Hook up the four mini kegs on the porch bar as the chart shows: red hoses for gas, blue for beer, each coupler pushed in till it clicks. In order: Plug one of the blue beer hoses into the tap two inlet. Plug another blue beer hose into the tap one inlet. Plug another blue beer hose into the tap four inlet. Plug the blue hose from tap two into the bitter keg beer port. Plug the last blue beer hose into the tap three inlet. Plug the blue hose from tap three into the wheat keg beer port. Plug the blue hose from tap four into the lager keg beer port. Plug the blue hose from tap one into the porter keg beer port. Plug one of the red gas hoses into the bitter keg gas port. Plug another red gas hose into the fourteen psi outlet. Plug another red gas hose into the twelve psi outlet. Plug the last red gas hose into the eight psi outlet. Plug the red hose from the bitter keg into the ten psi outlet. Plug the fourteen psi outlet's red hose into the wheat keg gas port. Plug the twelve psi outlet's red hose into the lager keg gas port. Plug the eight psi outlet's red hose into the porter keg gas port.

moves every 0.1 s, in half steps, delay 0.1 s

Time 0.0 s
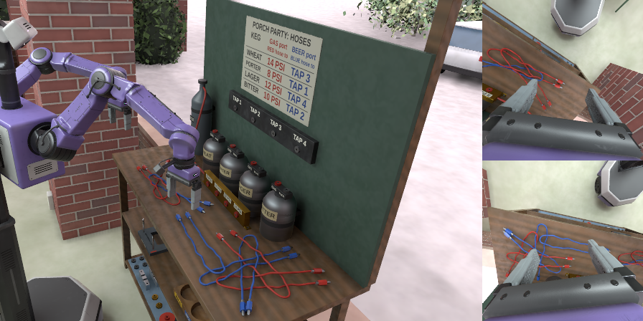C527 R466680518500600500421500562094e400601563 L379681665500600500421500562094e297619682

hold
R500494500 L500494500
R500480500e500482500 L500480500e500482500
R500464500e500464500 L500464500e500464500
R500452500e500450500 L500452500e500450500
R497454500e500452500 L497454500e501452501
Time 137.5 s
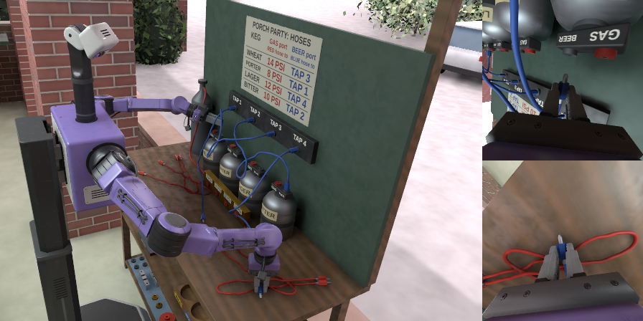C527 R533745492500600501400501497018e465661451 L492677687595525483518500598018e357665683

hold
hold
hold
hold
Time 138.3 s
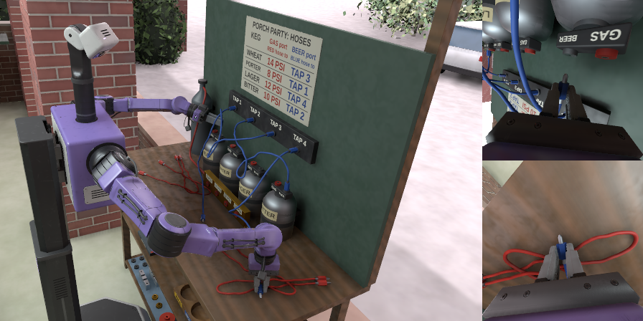C527 R533745492500600501400500497018e465661451 L492677687595525482518500598018e357665683

hold
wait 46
L500516500498500491500
L499532501494500484500
L500544503494500484500
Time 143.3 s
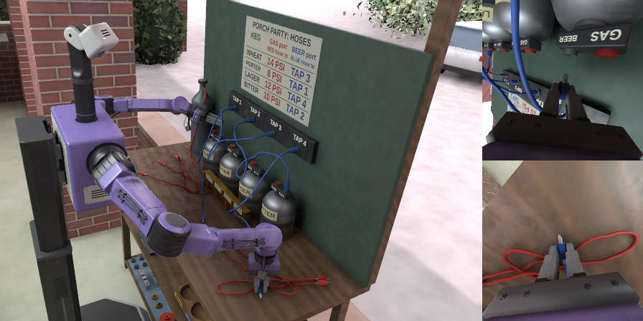C527 R533745492500600502400500497018e465661451 L492678686595524482518500598018e357666682

L501544504
L501542504
L500538500
L500528500
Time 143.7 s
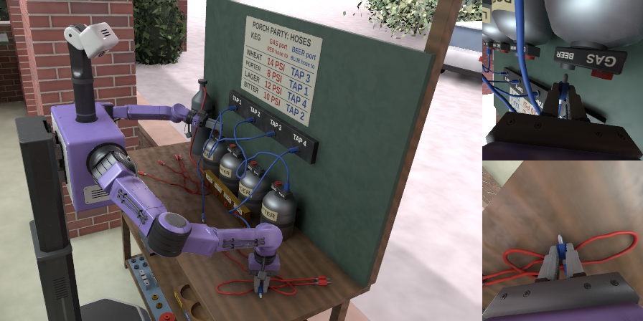C527 R533745492500600501400500497018e465661451 L492684687597517482519501598018e356673680

hold
hold
hold
hold
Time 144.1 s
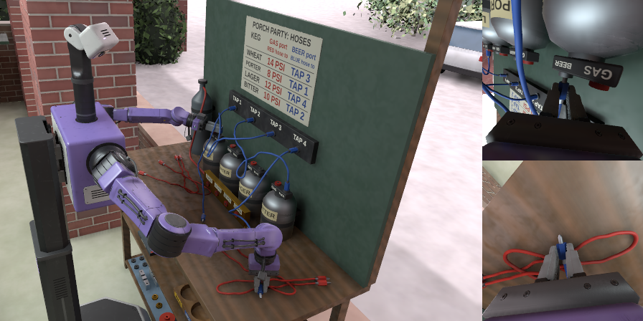C527 R533745492500600502400500497018e465661451 L492687687597516482518501598018e357675680

hold
R498466510503502500500
R492432524510504499500
R481404557520506498500
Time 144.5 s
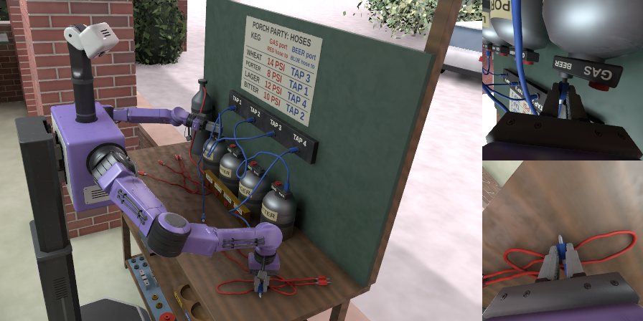C527 R533743493500600502400500497018e465661451 L492687687597516482518501598018e357675680

R468398590530510497500
R455412624540512497500
R447428644544514495500
R436442654547514496500
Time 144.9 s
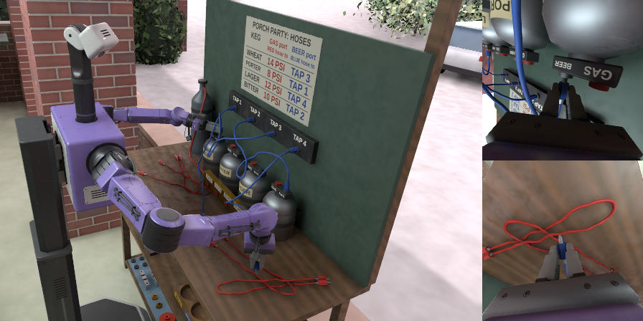C527 R528728506503598517400503503018e462655447 L492687687597516482518501598018e357675680

R430444656548512497500
R422442653547512498500
R421436649545512500500
R439428651547512498500
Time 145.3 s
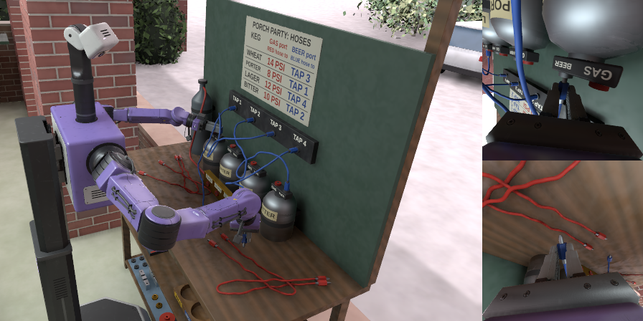C527 R517720530507591540401503510018e460652446 L492687687597516482518501598018e357675680

R465418652550512496500
R496410654553512493500 L499508499500500500500
R521406653553514490500 L501510499499500499500
R538402651554514489500e546550545 L501520499499500501500
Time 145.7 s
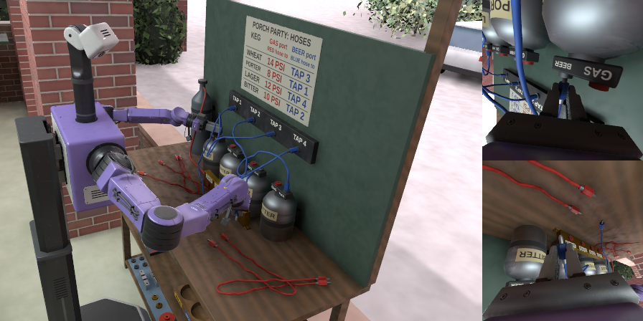C527 R512707552513578561402502518018e462653447 L492687687597515482518501598018e357675680

R551402647553514487500e552558558 L504534499500502508500
R561402647553514487500e554564570 L507544496502502514500
R567404644555514486500e555566582 L507544496503502519500
R571408646552514486500 L506542497501500513500
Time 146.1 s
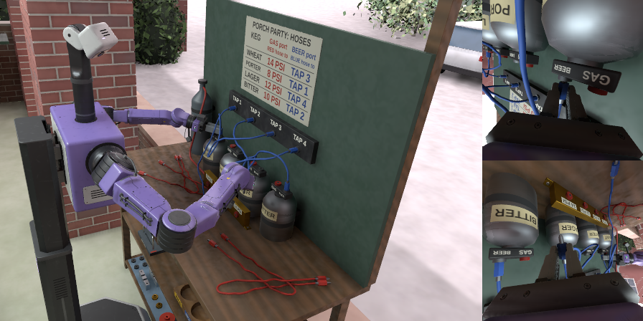C527 R519692575522558578403502526017e470661455 L492688687597516482518500598018e357676679

R571416646550514487500 L504538499498502504500
R566430637543512488500 L501532499496502496500
R558448625537510491500e532564608 L501528499495502491500
R548470605527508492500e522558596 L500512500
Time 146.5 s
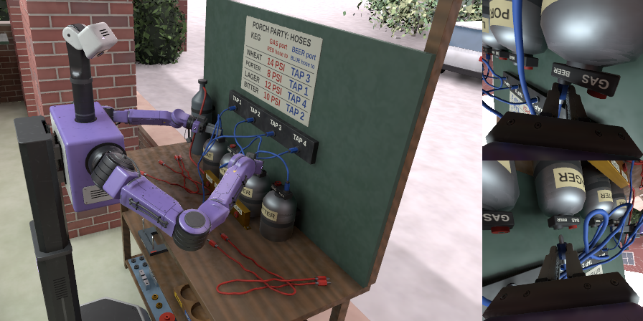C527 R529680596530535588405501532017e478671470 L492689687597516482518500598018e357676679

R539488586519506494500 L500498500
R527500557 L500494500
R514502533
hold
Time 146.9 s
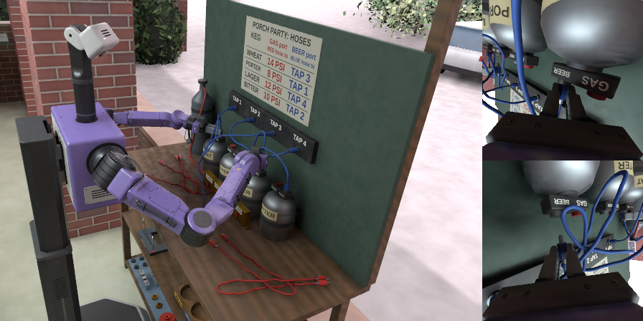C527 R535678608534526591406500535017e481678483 L492689687597514481519501598017e357678678

hold
hold
hold
hold
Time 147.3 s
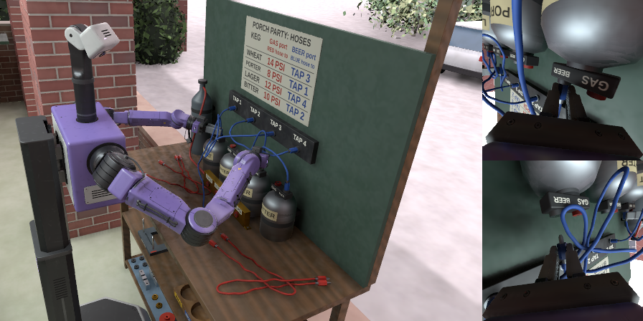C527 R536678609534525590407500535017e481679484 L492689687597514481519501598017e357678679

hold
hold
L499500499
L499506499501500499514
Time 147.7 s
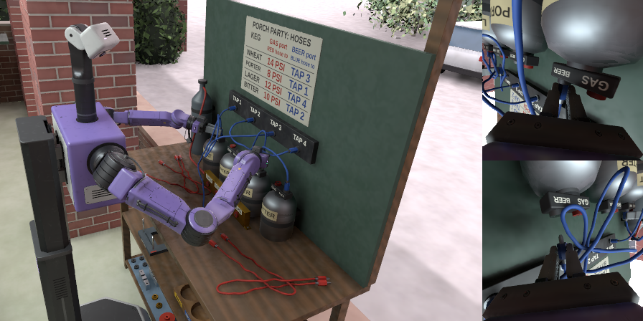C527 R536678609534525591406500535017e481679484 L492689687597515481519501598017e357678679

hold
L493506498
L462490499503502503500
R498500504500500500500 L425480494507508505500e430450514
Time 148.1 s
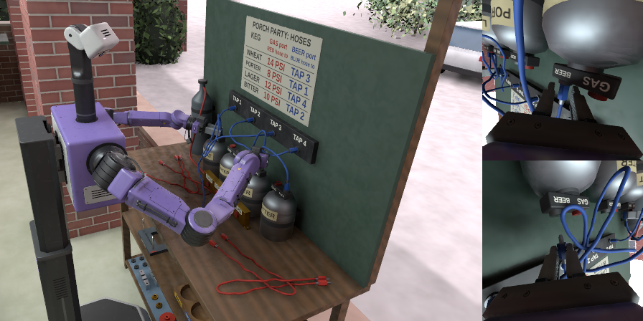C527 R535677608534525591406500535017e481679484 L492690686597514481519501598031e357678678

L396488464516520512500e409432515
R496498504 L385510426526532520500e409418512
L401540390535542527500
L425564365538546530500
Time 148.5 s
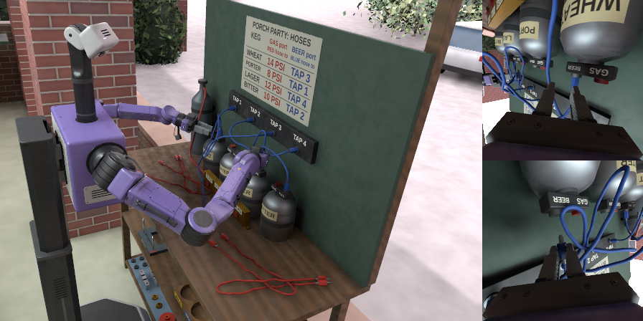C527 R535677609534525591407500536017e481679484 L477688680594523473529493596031e345670680

L449578353541548533500
L463584345541550533500
L472582343543550534500
R497502503 L482580342542550532500
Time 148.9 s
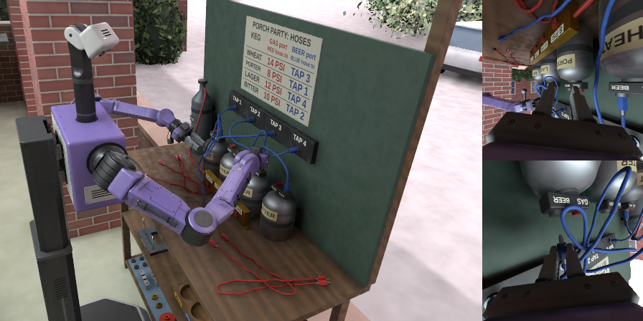C527 R535677609534525591407500536017e481679484 L469700657579545458554481582031e342663681

R496518498 L490574342542550532500
R496536496 L499570343544548531500e612526499
R496546496 L506568345544548531500
R496546498 L513564346542548532500
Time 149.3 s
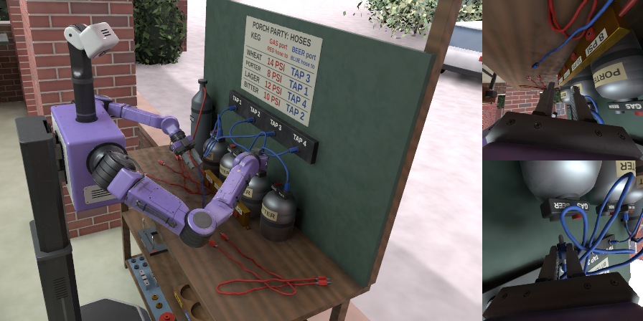C527 R535680608534525591407500536017e481679484 L468711632557567452577476559031e354666682

R496542501 L521564350541548533500
R497538503 L527562353539548535500
R498530504 L538562362535548536500
L544562372530548537500
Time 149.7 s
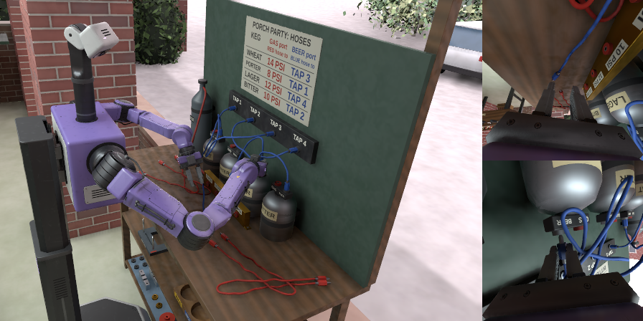C527 R535686608534525591406500535017e479681483 L471720612535582456591480536031e379668678

L546564392526544535500
L542564415520538531500
R497512503 L527548446513526521500
L513528472
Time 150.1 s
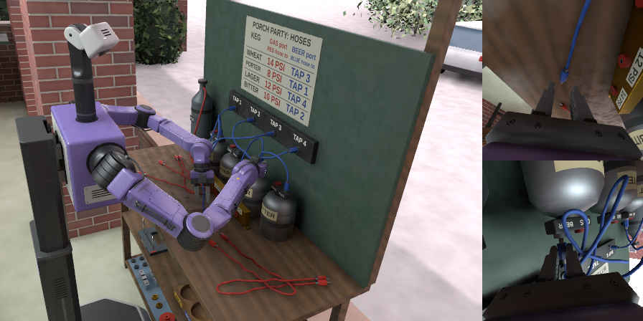C527 R535687608535524591407500536017e479682483 L478732592505593464600498508031e406667662

hold
hold
hold
hold
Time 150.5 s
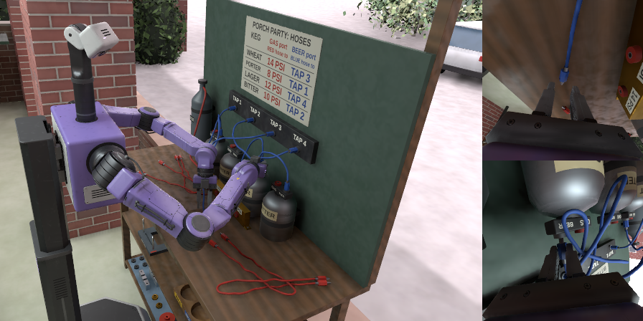C527 R535687608535524591407501536017e479682483 L479734590501594466600500504031e411667656

hold
R499508501 L500530500
R500510503497498503500 L501558499500502500500
R501522504493498504500 L500574497
R501534504487500506500 L501568499
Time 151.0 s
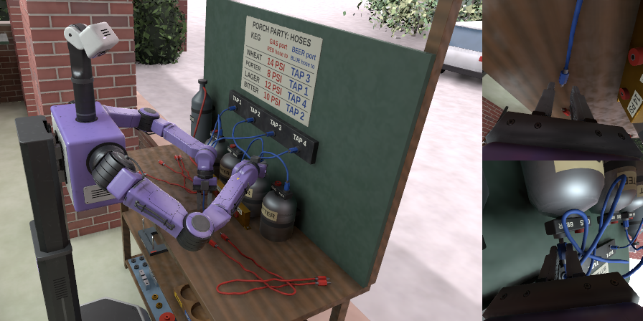C527 R535687608535524591407501536017e479682483 L479736590501594466600500504031e411669655

R503544506483500508500 L500548500
R501542507483500508500 L500528503
R503542506488500505500
R501542504497500503500
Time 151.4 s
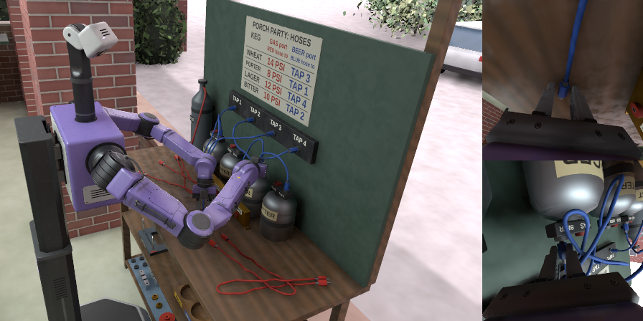C527 R535689608534528590406501535017e480681484 L479746589501594466600500503031e411673653

R500542503504500502500
R500538503506500500500
R500512503
R501498501 L503500503500500500469
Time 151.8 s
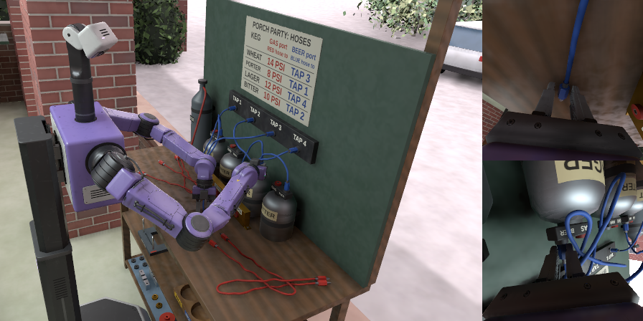C527 R535690608535525591407501535017e479683483 L479747589501594466600500503031e411673653

R501494501
hold
L501502501
hold
